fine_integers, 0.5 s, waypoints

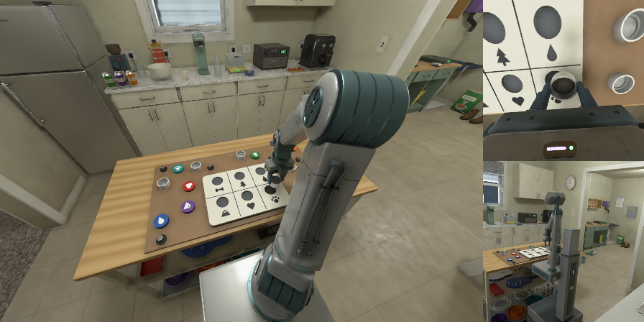R 403 -167 88, 0 0 -100, -1 -100 0, 52. Base. Camera 2 125 651, 69 -22 -69, -30 -95 0
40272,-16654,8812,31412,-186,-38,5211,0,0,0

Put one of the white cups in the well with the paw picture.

39649,-14652,7389,31467,-183,-64,4335,16,0,3
